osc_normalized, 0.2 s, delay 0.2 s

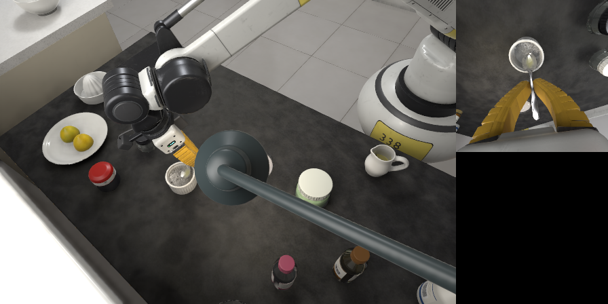R 561 -360 74, -28 15 -95, -38 -93 -3, 5. Camera 785 -10 666, -39 -41 -82, -63 77 -9

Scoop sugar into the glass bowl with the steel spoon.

[0.047, -0.026, -0.010, 0.000, 0.000, 0.000, 1.00]
